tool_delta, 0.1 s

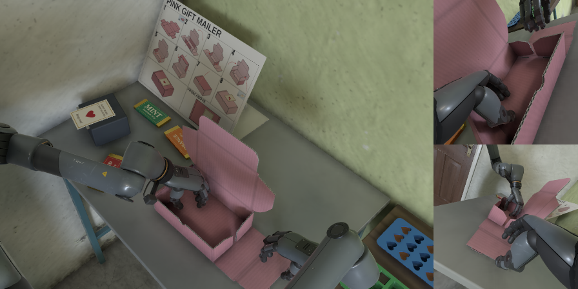R 135 987 488, -28 96 10, -67 -26 70, 41, tips 16 18 124, 26 76 125, 6 76 124, -15 76 121. L -72 1005 672, 0 100 0, -97 -1 -26, 33, tips 16 -21 124, 26 -70 125, 6 -70 125, -15 -70 121. Base. Camera 1024, 0 75 66, 100 0 0

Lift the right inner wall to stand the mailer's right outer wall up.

R497498504501500501501t500500500i500500500m500499500r500499500 L500502518496500500484t501491499i500504499m500503499r500500500 B500500500
